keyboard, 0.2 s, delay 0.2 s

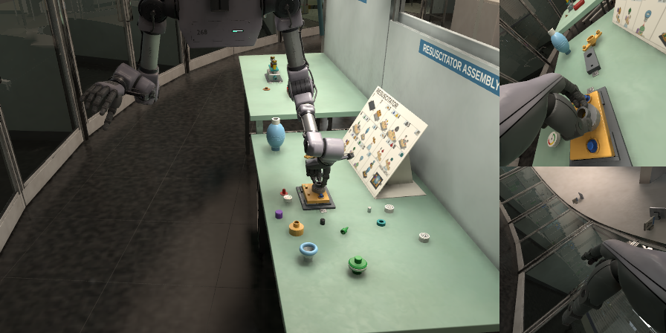R -428 444 1191, -27 65 -70, 16 -69 -70, 96, tips 15 -12 123, 26 105 124, 5 106 125, -16 106 122, -40 102 103. L 255 849 1516, 1 100 0, 32 0 -95, 26, tips 16 -30 122, 22 -65 123, 5 -78 125, -12 -43 56, -28 -40 51. Base. Camera 916, -1 45 89, 100 2 0

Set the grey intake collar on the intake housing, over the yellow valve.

L> a1 f1 w1 q20 z49 thumb 0 12 -1 index 1 -12 -1 ring 0 1 2 little 0 0 1
